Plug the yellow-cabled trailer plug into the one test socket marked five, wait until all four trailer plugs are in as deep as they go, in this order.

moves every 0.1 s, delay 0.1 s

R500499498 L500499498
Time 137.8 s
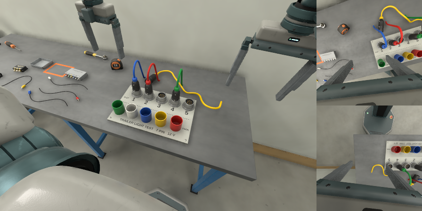C550 R568575322500600500410500545128e630506264 L445579382500600500590500455128e380503327

B500503500
B500511501
B501521502
R497499501 B501532503
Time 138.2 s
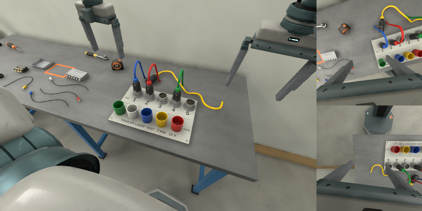C550 R568575323500600500410500545128e629506264 L444578382500600500590500455128e379503327

B501541504
L497501501 B501550505
B501556506
B502561506
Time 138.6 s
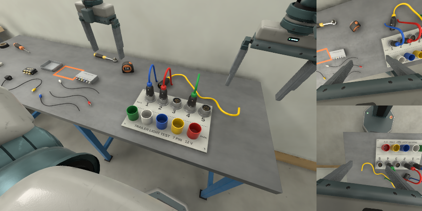C550 R568575323500600500410500545128e632506262 L444579382500600500590500455128e382503326

B502563507
B501565507
B501565506
B502563506
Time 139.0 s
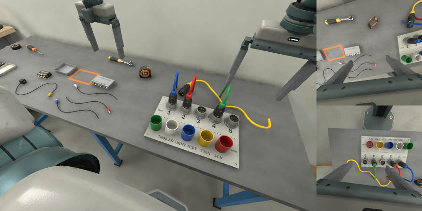C550 R568575323500600500410500545128e633506262 L445579382500600500590500455128e383503325

B502558506
B501552506
B501545505
L502497497 B501537503
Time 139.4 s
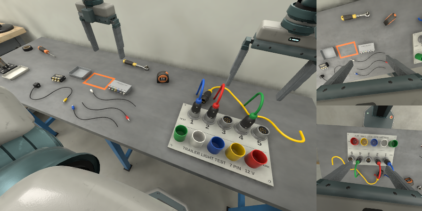C551 R569575322500600500410500545128e633506262 L445579381500600499590500455128e383503325

R502499497 B501527502
B500516502
hold
hold
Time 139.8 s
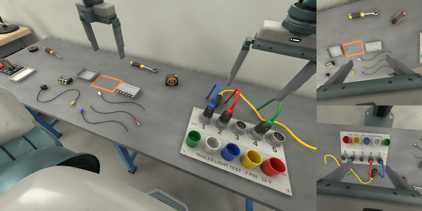C551 R569575322500600500411501545128e631506262 L446579381500600499590500455128e381503326

hold
hold
hold
hold
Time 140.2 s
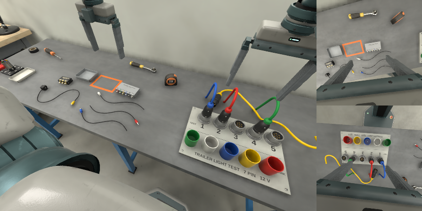C550 R568575323500600500410500545128e630506264 L445578382500600500589500455128e379503327

hold
hold
R502499499500501500460
R502500504500508500460
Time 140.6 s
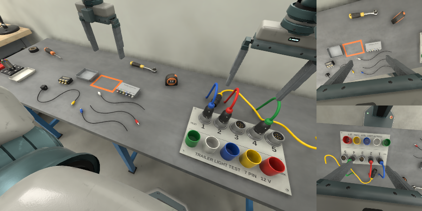C550 R568575322500600500410500545128e630506264 L445579382500600500590500455128e380503327

R502500510500517500460
R504501518499528500460
R506501524499536501460e488496511
R507502528499542501484e486495513
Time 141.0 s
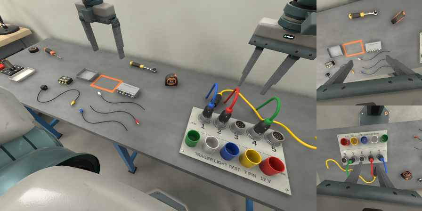C550 R569575328500600499425501566043e628505266 L445579382500600500590500455128e380503327

R508502530499545500500e485495514
R508503530499546500500e484496516
R508504530499546500500e483497516
R508506530499546500500
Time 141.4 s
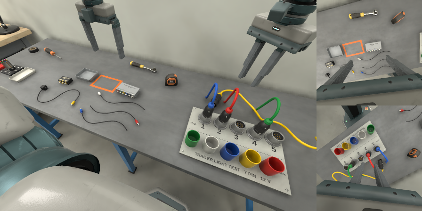C550 R571576336499600497460502591038e624504269 L445579382500600500590500455128e380503327

R508507530499546499500
R507508529499546499500
R508509529498546499500
R508510529498546499500e480503520
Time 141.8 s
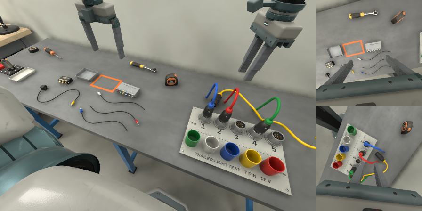C550 R574579347497600496516505599038e617503276 L445579382500600500590500455128e380503327

R508512528498547499500
R507513527498547498500
R507515526498546498500
R507516526498546498500
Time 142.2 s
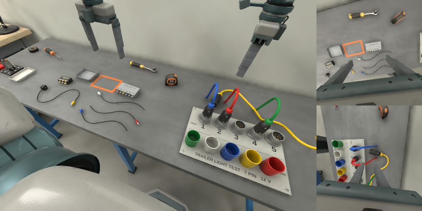C550 R576583355496600494558507581038e613504280 L445579382500600500590500455128e380503327

R506518525498546498500
R506521523498546498500e479513522
R506522522497546498500e478513521
R505523520497546497500e479515521
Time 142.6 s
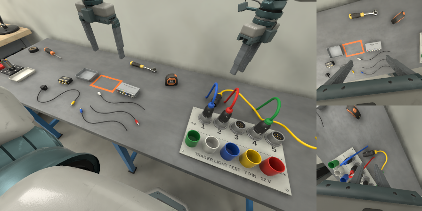C550 R578589364495600493590507543038e607508286 L445579382500600500590500455128e380503326

R505524518497546497500e482519521
R504526516497546497500e489527519
R505528515497546497500
R504529513497546497500e493531517
